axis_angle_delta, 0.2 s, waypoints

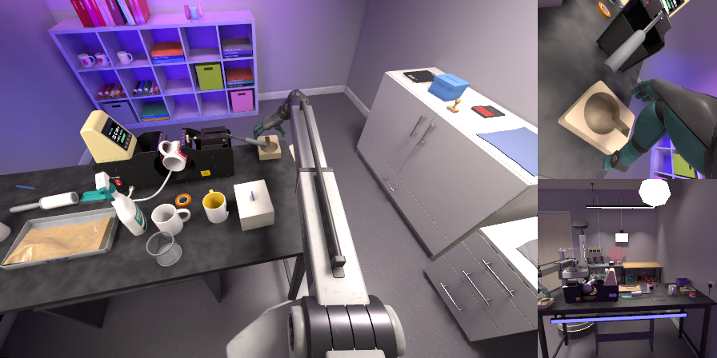R 853 -131 90, 23 -4 -97, 18 98 1, 93, tips 15 -21 116, 21 114 113, 4 116 116, -13 116 113, -28 111 91. Base. Camera 30 146 757, 63 -21 -75, -32 -95 0

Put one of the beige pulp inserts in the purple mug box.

position: 0.2 0.9 -0.2; rotation: -0.38 0.61 0.69 0.7; thumb: 0.0 0.0 0.1; index: 0.0 0.0 0.0; ring: 0.0 0.0 0.0; little: 0.0 0.0 0.0
base: 0.0 0.0 0.0
